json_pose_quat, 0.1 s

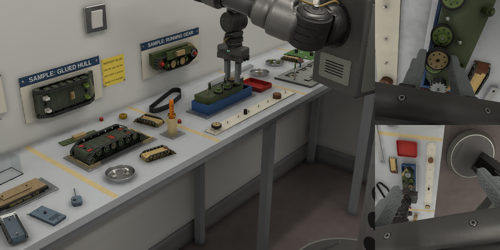R 457 -77 507, 0 0 -100, -79 -61 0, 110. L 499 211 99, 0 0 -100, 95 33 0, 33. Base. Camera -904 1157 694, 80 -43 -42, -48 -88 -2
{"right": {"position": [0.457, -0.077, 0.507], "rotation": [0.000, -0.898, 0.440, -0.001], "gripper": 0.110}, "left": {"position": [0.499, 0.211, 0.099], "rotation": [0.001, -0.581, -0.814, -0.001], "gripper": 0.033}, "base": [0.000, 0.000, 0.000]}

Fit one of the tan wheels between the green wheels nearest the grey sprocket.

{"left": {"position": [0.499, 0.211, 0.086], "rotation": [0.001, -0.581, -0.814, 0.000], "gripper": 0.028}}
